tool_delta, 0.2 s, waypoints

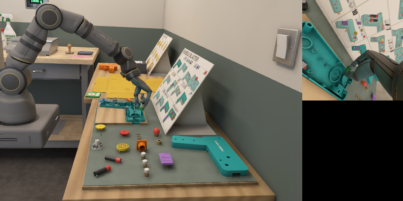R -21 376 1105, -11 93 -35, 99 13 2, 3, tips 13 28 104, 14 49 105, 6 38 53. Base. Camera 442, 2 30 95, 100 -5 0

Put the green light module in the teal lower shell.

R484488504526504554497t501511496i502489496m500500500 B500500500
